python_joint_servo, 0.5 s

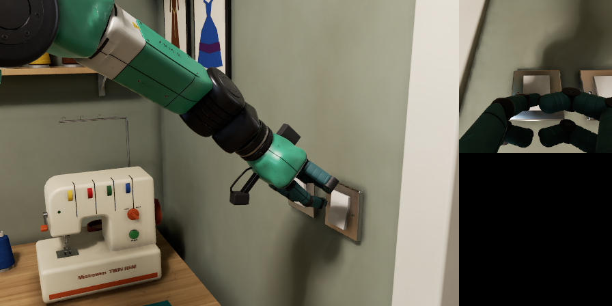R joints -68 29 89 -48 24 -29, 386 597 1266, 54 52 -67, -70 71 -2, 0, tips 0 0 147, 18 11 108, -18 11 108, -18 -11 108. Torso joints 929. Camera 494 -124 1505, -33 92 -22, 94 34 0
arm.servo_j([-1.184, 0.508, 1.547, -0.845, 0.422, -0.506])
arm.gripper.move(0.000)
arm.move_thumb(0.000, 0.000, 0.147)
arm.move_index(0.018, 0.011, 0.108)
arm.move_middle(-0.018, 0.011, 0.108)
arm.move_ring(-0.018, -0.011, 0.108)
torso.move(0.929)

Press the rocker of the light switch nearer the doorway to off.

arm.servo_j([-1.261, 0.350, 1.694, -0.726, 0.569, -0.469])
arm.move_middle(-0.018, 0.012, 0.108)
arm.move_ring(-0.018, -0.012, 0.108)
